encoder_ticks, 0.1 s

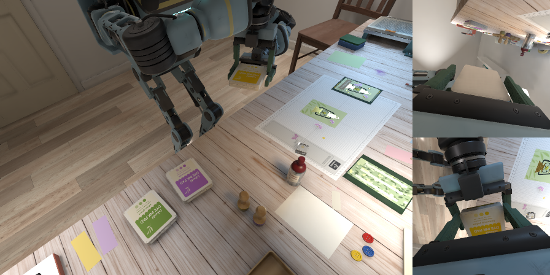R joints 127 10 -81 95 94 -100 151, 466 15 913, 1 -2 -100, 91 42 0, 93. L joints 75 41 -65 123 -151 11 -154, 479 -19 886, 41 -91 0, 91 41 1, 110. Torso joints 311. Camera 868 -485 1285, -55 39 -74, 65 75 -9
3492,2163,1125,3132,3116,908,3764,93,2896,2514,1313,3443,326,2173,291,110,311

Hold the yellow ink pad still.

3492,2162,1125,3131,3116,908,3764,82,2896,2514,1313,3443,326,2172,291,82,311
